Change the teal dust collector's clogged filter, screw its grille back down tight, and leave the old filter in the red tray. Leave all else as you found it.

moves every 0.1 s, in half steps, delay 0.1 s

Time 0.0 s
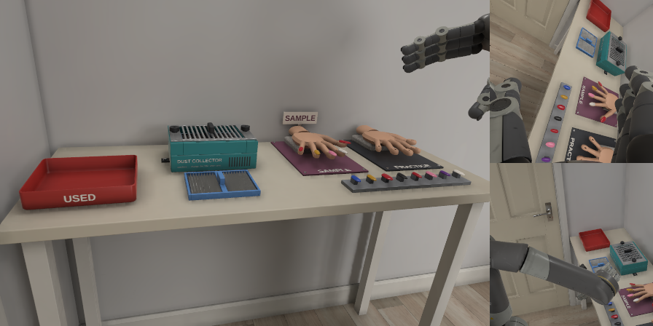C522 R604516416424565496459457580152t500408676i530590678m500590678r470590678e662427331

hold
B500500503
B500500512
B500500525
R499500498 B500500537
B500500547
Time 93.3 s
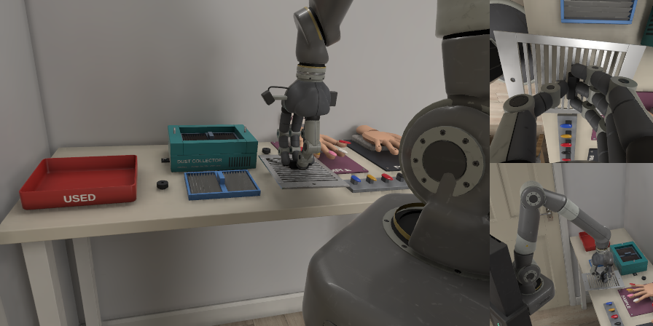C522 R539567425500600500480500598009t500484675i530508677m500516678r470509678e554432354

R500544500
R500530500
R500518500
R500510500
R500506500
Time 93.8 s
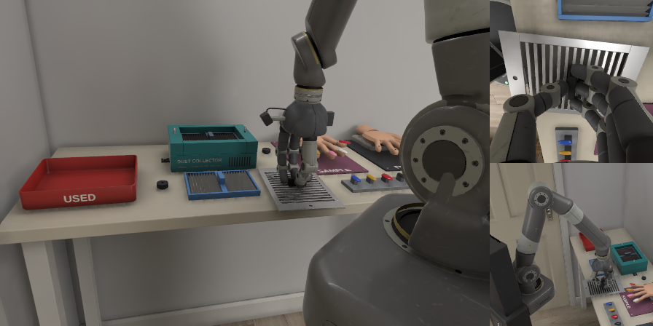C522 R539576426500600500480500598009t500483675i530508677m500516678r470508678e551434360

Rm500491497r500495499
hold
hold
R500502500t500507498i500499500m500495498r500497499
R500502500500498500500t500501500i500499500m500499500r500500499
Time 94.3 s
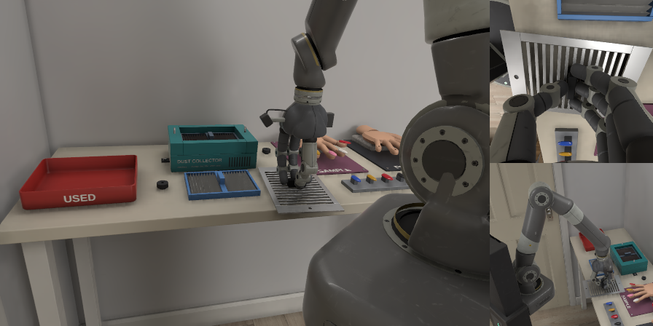C522 R539576425500600501480499598009t500483675i530507677m500515678r470508678e551434360

Rt500499500i500502500m500501500r500501500
R500502500498502501500t500498500i500503500m500503500r500503500
Rt500497499i500505500m500504500r500504500
R500500500t500494500i500511501m500506500r500510500
R500490500t500492500i500517501m500508500r500516500
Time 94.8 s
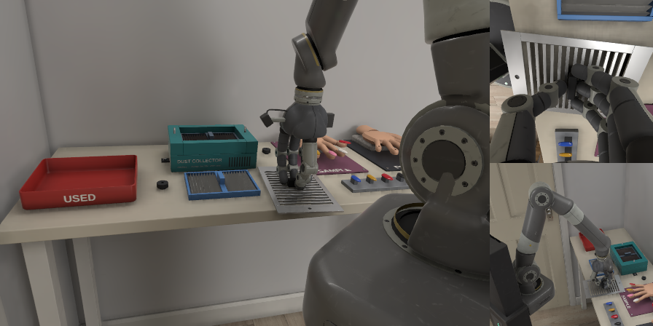C522 R539576425499600500480500598018t500479675i530511677m500520678r470512678e551434360

R500476500500502500500t500495500i500519501m500506500r500517500
R498452501504514502500t500497500m500503500r500511500
R493430504508528504500i500503501m500499500r500502500
R480420513510542508500i500498500r500498500
R465420524512552511500i500496500m500499500r500497500
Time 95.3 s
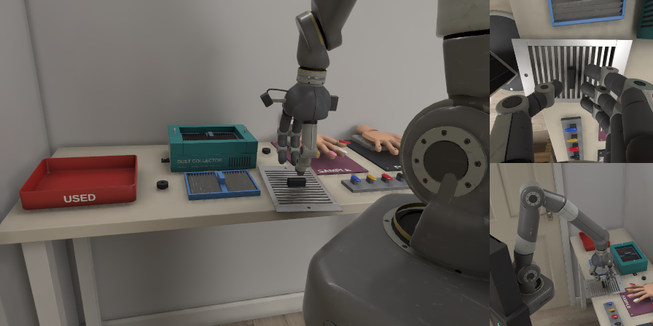C522 R538564426497600505495495600027t500474676i530527678m500525678r470527678e555431351

R450428534512556514500
R440440540511556517500
R433454548510556518500
R428462551509556520500
R425472553510556522500
